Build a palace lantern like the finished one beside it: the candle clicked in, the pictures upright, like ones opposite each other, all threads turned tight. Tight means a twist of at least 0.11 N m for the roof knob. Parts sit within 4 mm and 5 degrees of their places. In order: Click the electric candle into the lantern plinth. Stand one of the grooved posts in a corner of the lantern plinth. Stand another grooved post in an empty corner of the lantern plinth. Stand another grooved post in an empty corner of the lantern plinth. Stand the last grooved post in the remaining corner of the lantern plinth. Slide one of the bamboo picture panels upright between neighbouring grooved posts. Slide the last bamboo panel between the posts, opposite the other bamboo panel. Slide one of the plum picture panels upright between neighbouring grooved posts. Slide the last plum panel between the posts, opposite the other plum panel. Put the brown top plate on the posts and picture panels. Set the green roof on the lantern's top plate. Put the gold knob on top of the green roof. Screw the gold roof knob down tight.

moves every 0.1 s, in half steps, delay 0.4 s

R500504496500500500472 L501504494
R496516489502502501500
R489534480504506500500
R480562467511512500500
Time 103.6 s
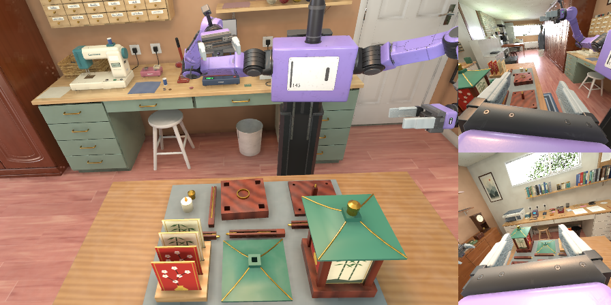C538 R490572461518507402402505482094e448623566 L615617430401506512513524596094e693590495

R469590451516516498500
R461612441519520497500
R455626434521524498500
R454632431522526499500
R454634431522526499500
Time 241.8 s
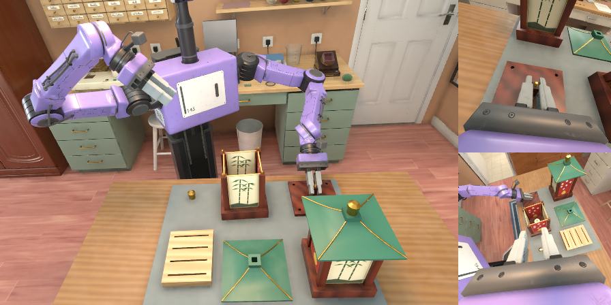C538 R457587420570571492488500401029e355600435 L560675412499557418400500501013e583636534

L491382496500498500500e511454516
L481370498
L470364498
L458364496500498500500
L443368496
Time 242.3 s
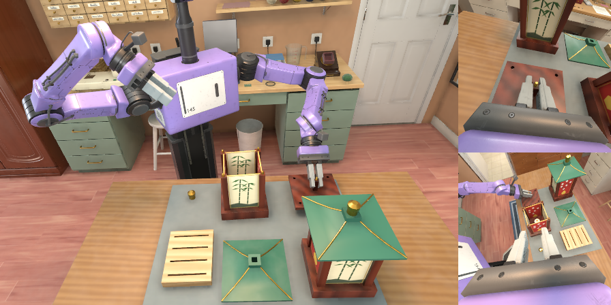C538 R457587420570571492488500401029e355600435 L559660412499557418400500501013e584631534

L427374496
L412384496500498500500
L399396496e488444453
L388410496
L377426495500498500500
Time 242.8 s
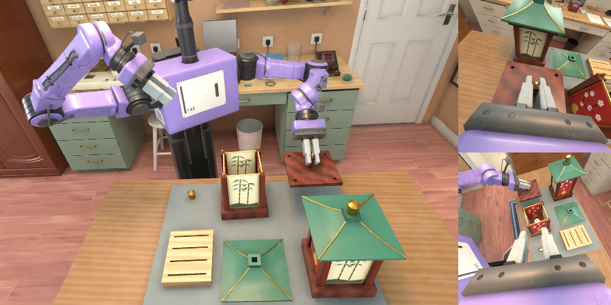C538 R457587420570571492488500401029e355600435 L551637412500558418400500500013e585622529

L368442496
L362462495
L359482496500498500500
L367508498
L383532498
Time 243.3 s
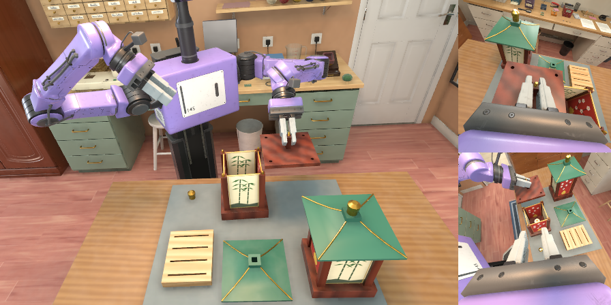C538 R457587420570571492488500401029e355599435 L527619411502558418400500498013e581613516

L409546499
L437552498499500502500
L464544497
hold
hold
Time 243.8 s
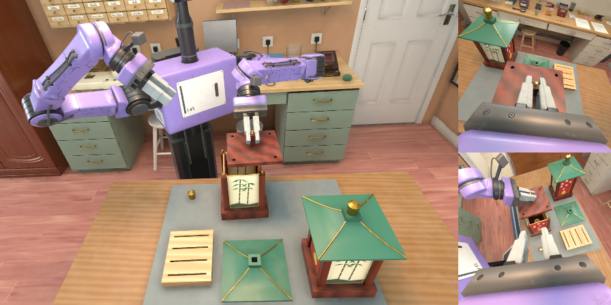C538 R456587420570571492488500401029e355599435 L504622411503558418400500497013e572607503

L498506499
hold
hold
hold
hold
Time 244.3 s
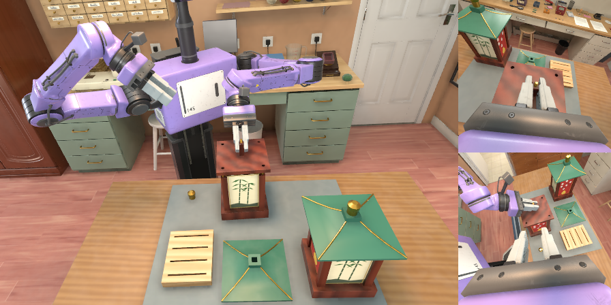C538 R457587420570571492488500401029e355599435 L501627411502557418400500497013e570609500

hold
L499500497
hold
hold
L500500496
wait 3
L501504498
L500506500501498498500
L500510500
L499512497
L499514497e500496500
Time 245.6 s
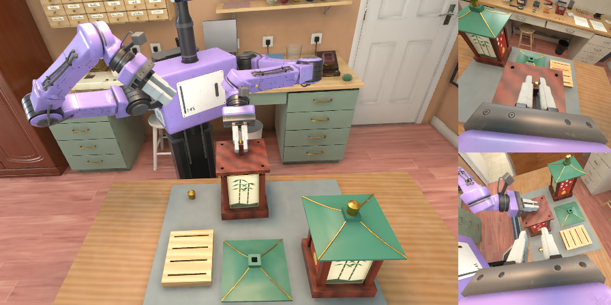C538 R457587420570571492488500401029e355599435 L501627411502557418400500497013e570609500

L499518497
L501522498
L501524498
hold
L501512498
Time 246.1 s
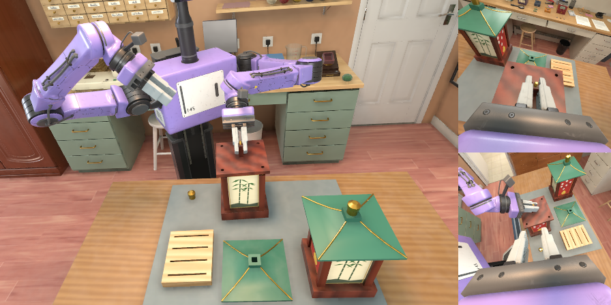C538 R457587420570571492488500401029e355599435 L501629411503558418400501496013e570610499

hold
hold
hold
hold
R512516483501500498527 L502504496500500500540
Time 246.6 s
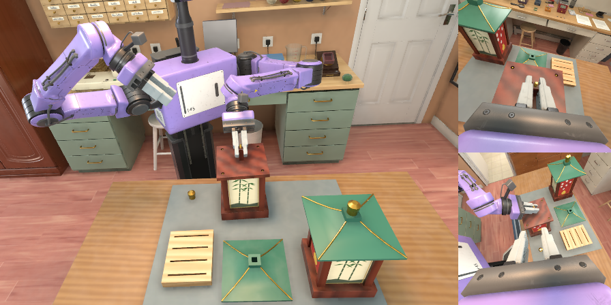C538 R457587420570571492488500401029e355599435 L501631412503557418400500496013e570612499

R523532469501498498500 L502504496500500500540
R537556446500498496500 L502502496500500500534
R549576430500496496500 L502500496
R558590414501496494500 L501492503
R563598408499496493500 L501480512
R565602404499496493500 L502462525501504498500
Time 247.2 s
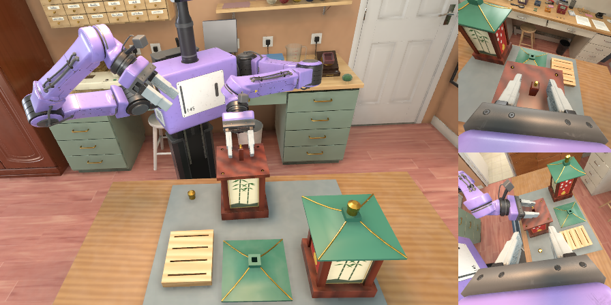C538 R459590417571570492489500401056e356600434 L501632412503557418400500496055e570612500

R567604405499496493500 L507446538503506499500
R566604402500496491500 L521428547503514499500
R567604403500496491500 L534418550505522498500
R566604400500496491500 L551408552507532499500
R568604401499496493500 L564404553508540497500
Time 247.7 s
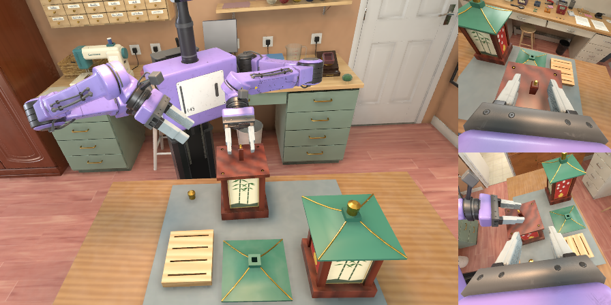C538 R471609399574567494492500400056e359601430 L501626416502557418400501498056e572609501

R566606400499496493500 L572402554508544497500
R567606399499496493500 L576400556508546497500
R565606398499498493500 L576398556508548497500
R565606398499498493500 L576396556510548498500e519482570
R565606398499498493500 L576396556510550498500e512480556
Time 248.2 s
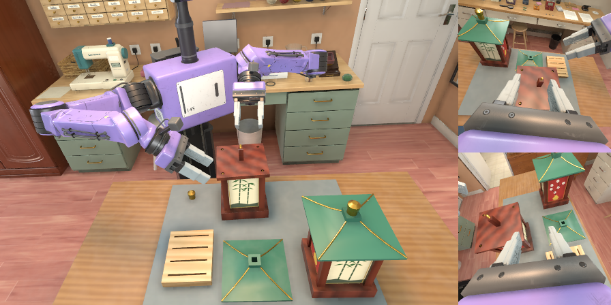C538 R482626383577563497495501400056e370602422 L510610425488561421401502516056e579607515

R565606398499496493500 L576396556510550498500
R564604406499496493500 L578396557508550497500
R562600416499498493500 L578396557508548497500
R551588435 L578398557508548497500
R540570454 L573402557508546497500
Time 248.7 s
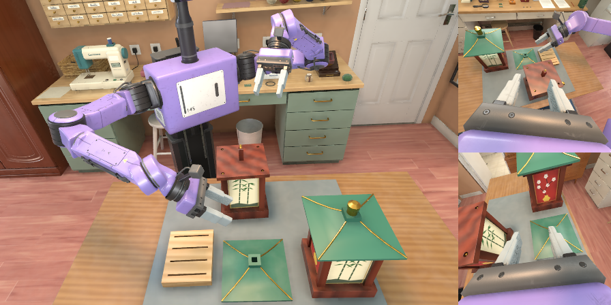C538 R495648363580560499498501400056e386608413 L526589437465566434412502548056e583605527

R526546470 L564416548507540499500
L549432537507532499500
L531456523504520500500
L517476510
hold
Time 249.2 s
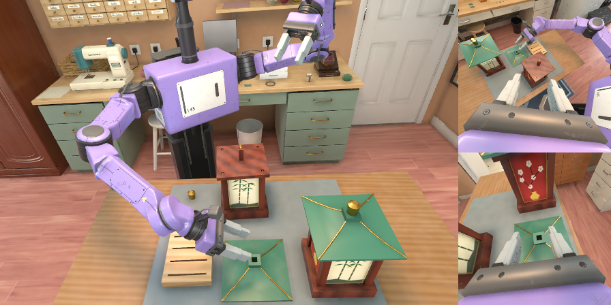C538 R503661354582558499499501400056e401618409 L539571448449570450430501572056e581596528

hold
hold
hold
hold
hold
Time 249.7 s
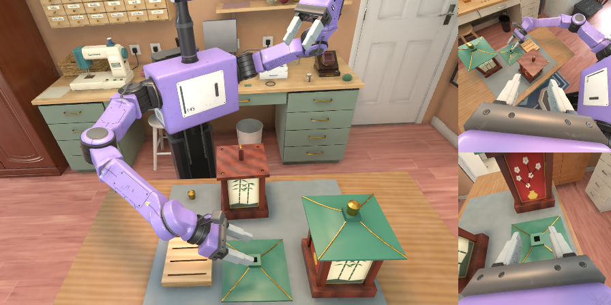C538 R504662354582557499498500400056e402619409 L542566451446571454435500576056e580592527

hold
R501506492 L504500495
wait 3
R507514490500498500500
R513524490
R520538489
R525548489
R527550488
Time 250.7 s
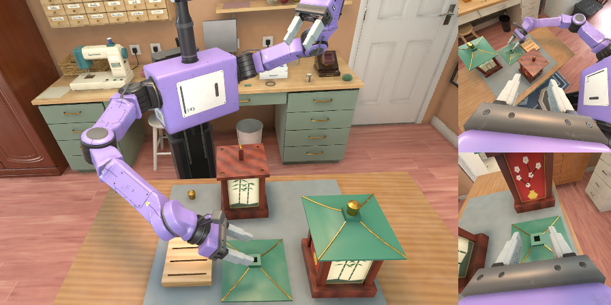C538 R503662354582557499498500400056e402619409 L542566450446571454435500576056e579592527

R526550490
R522540490
R517534490
R511522490
hold
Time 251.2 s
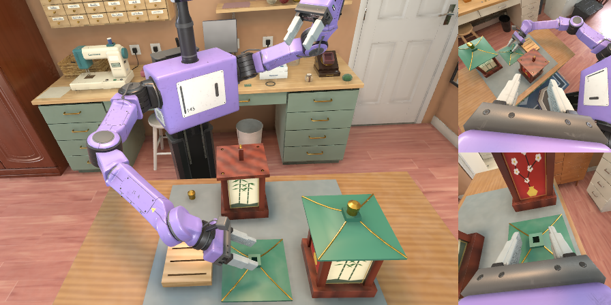C538 R507669354582557500499500400056e407623409 L542566450446571454435500576056e579592527

hold
hold
hold
R502506490500500500460
R502504490500500500460
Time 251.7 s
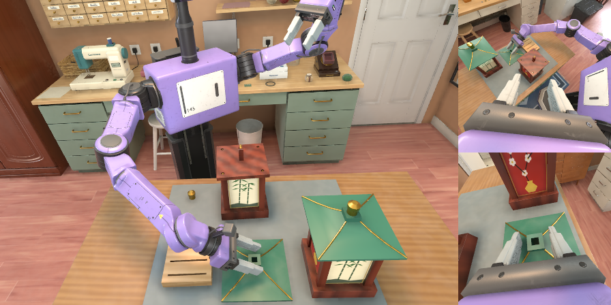C538 R509673354582557499499500400056e410625409 L542566450446571454435500576056e579592527

R502504490500500500460
R502504490500500500490
R504504491500500500490
R504504491500500500490
hold
hold
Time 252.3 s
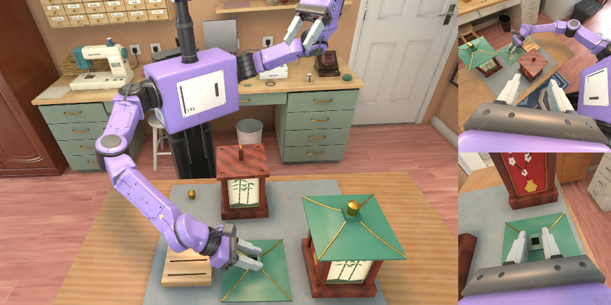C538 R509673354582557499499500400031e410625409 L542566450446571454435500576056e579592527

R502496490
R502484490
R501460492
R502432495
R503400499
R502376505500498500500
R501360513
R499354526
R496354538500498500500
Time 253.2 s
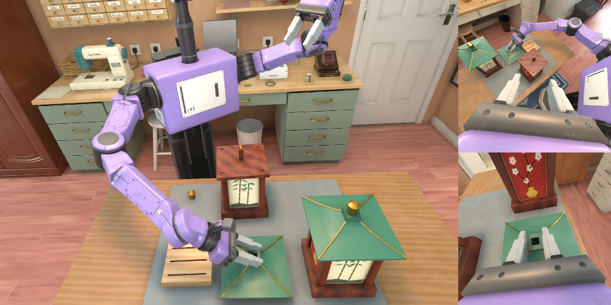C538 R509665354582557499499500400031e408621409 L542566450446571454435500576056e579592527

R495358550
R495364566500496500500
R495372579
R493382593
R494394607e419430538
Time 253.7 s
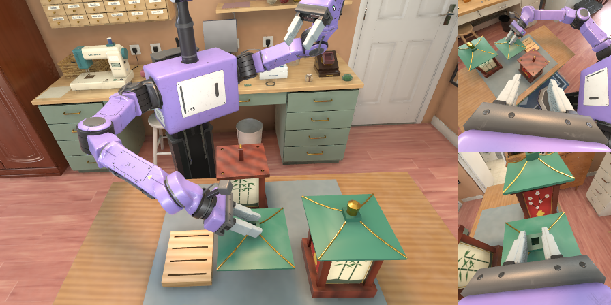C538 R508635361582557500500500400031e401607410 L542566450446571454435500576056e579592527

R491408619
R490422629
R489438637502496501500 L502500496
R488454644
R488476639
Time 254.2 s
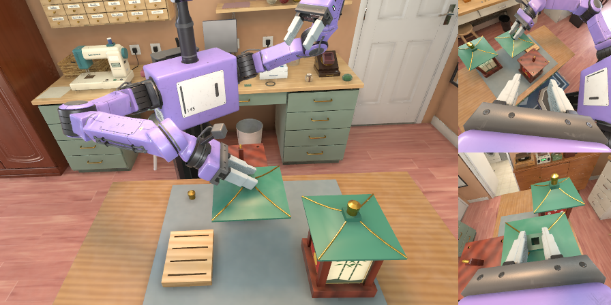C538 R507613380582557500501500400031e392596414 L542567450446571454435500576056e579592527

R490500629
R494520607
R496532577500498500500
R497530545
R500522520
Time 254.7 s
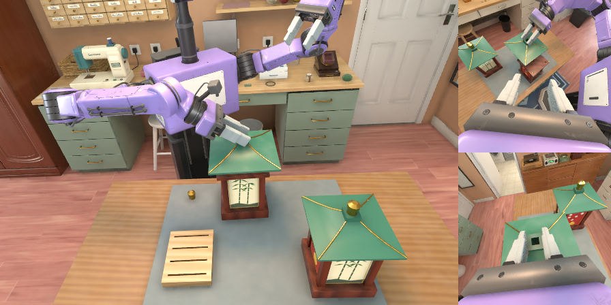C538 R504607407582557502502500400031e382590420 L542566450446571454435500576056e579592527

hold
hold
hold
R501500498
hold
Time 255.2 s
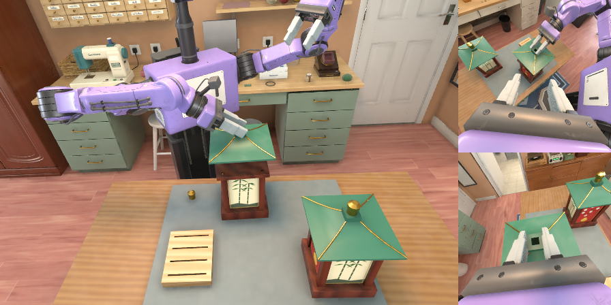C538 R504611415582557502503500400031e379590421 L542566450446571454435500576056e579592527

R501504498
R501510498501498498500
R501516498
R501522498
R501526498502498501500
R502532496
R502528496
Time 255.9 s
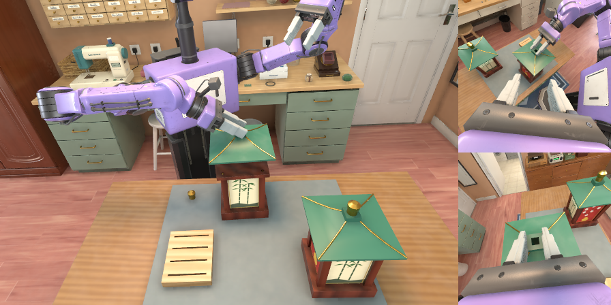C538 R504612415582557503503500400031e379590421 L542566450446571454435500576056e579592527

R502520496
hold
hold
hold
hold
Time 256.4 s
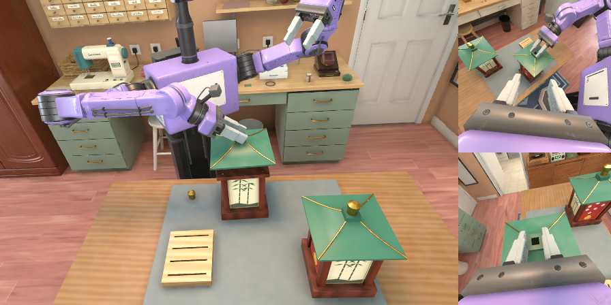C538 R504617415582557504504500400031e378592420 L542566450446571454435500576056e579592527

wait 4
R503512497
R503526497
R502542496
R502550496
R502546496
R502536496
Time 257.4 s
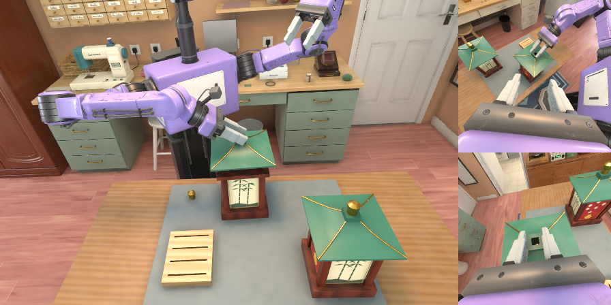C538 R504619416582557504504500400031e378592420 L542566450446571454435500576056e579592527

R502522496
hold
hold
hold
R502502496500500500525
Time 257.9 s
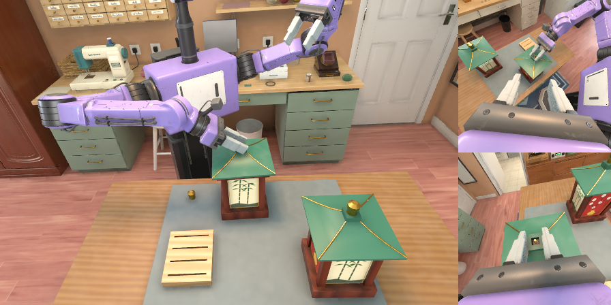C538 R504626416582557504504500400031e378594419 L542566450446571454435500576056e579592527

hold
hold
hold
hold
hold
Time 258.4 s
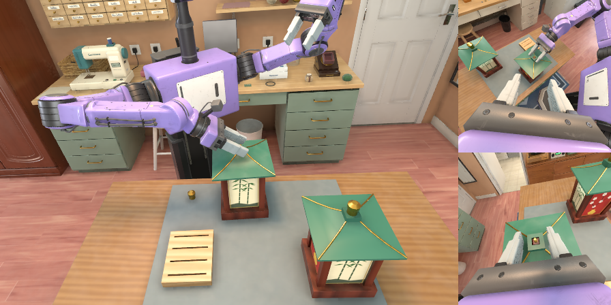C538 R504626416582557503504500400056e378594419 L542566450446571454435500576056e579592527

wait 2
R500500496
R495490496
R487478494
R472462494
R456454496500498500500
R431462498501494503500
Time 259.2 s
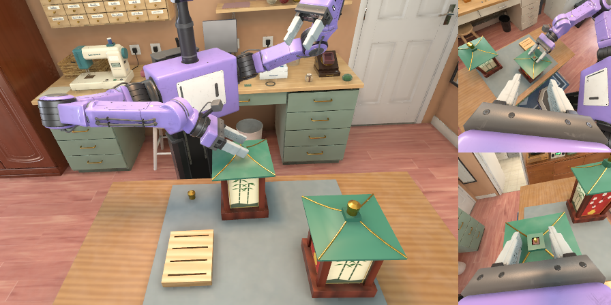C538 R504626416582557503504500400056e378594419 L542566450446571454435500576056e579592527

R410482499501490503500
R393514500500484504500
R383544502500482504500
R380572503500480504500
R385590503499478506500
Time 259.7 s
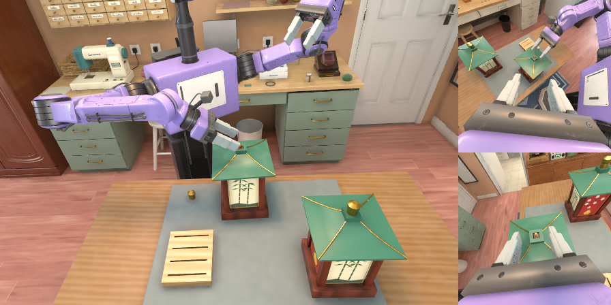C538 R495619416582558505506500400056e370597423 L542566450446571454435500576056e579592527

R391604504499478506500
R397612504499478506500
R404618505499478506500
R408624505499478506500
R414628505499478506500
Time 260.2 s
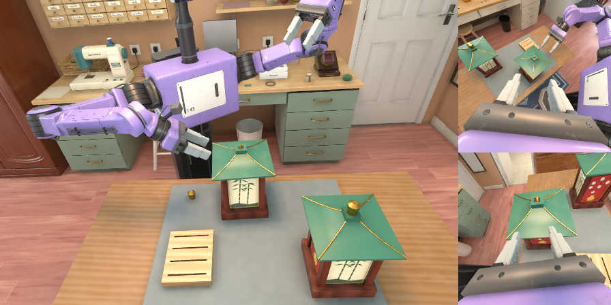C538 R470632416579560515519499402056e354612433 L542566450446571454435500576056e579592527

R421632504499478506500
R437628505499480506500
R456618506500482504500
R479596508
R498574510501492503500
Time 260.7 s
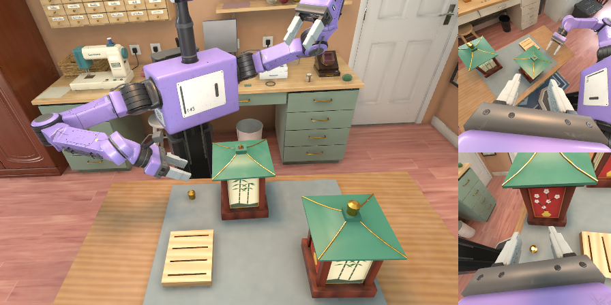C538 R455653417575562524531499405056e345624445 L542566450446571454435500576056e579592527

R506546507
hold
hold
hold
hold
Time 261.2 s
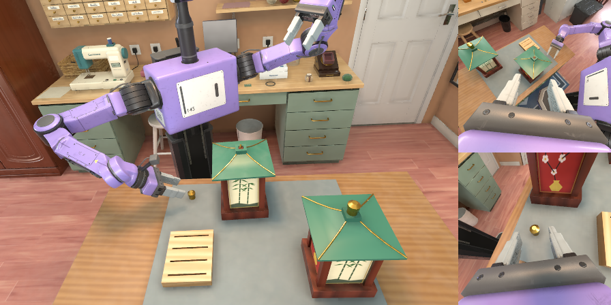C538 R449671419571564529539500408056e344626447 L542566450446571454435500576056e579592527

hold
hold
R506504496
hold
R506506496
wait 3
R511510500
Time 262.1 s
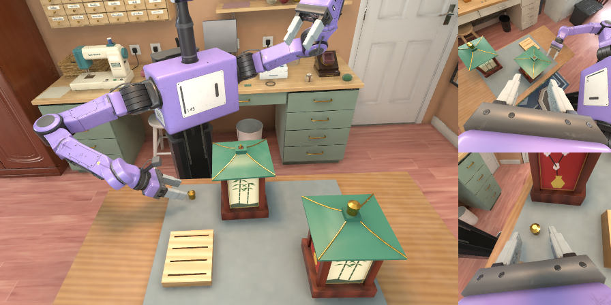C538 R450671420571564529539500408056e345625447 L542566450446571454435500576056e579592527

R520518505
R529530509502498501500
R536536512
R538538513
R538536513
R533530510
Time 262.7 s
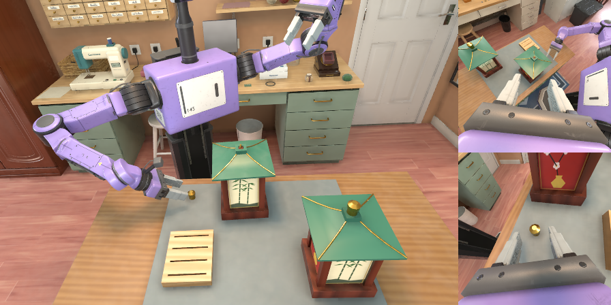C538 R452674421570564530539500408056e345624445 L542566450446571454435500576056e579592527

R525524507
R518518504
hold
hold
hold
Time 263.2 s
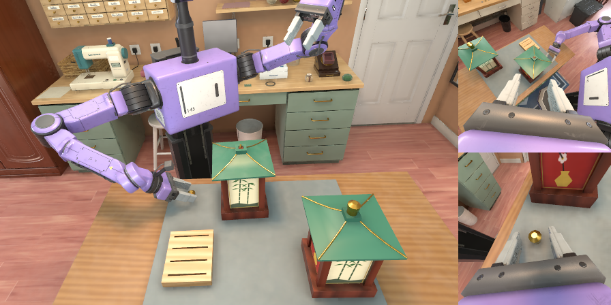C538 R457679423570565530539500408056e349621439 L542566450446571454435500576056e579592527

hold
R503504497500500500460
R504504495500500500460
R504504495500500500462
hold
hold
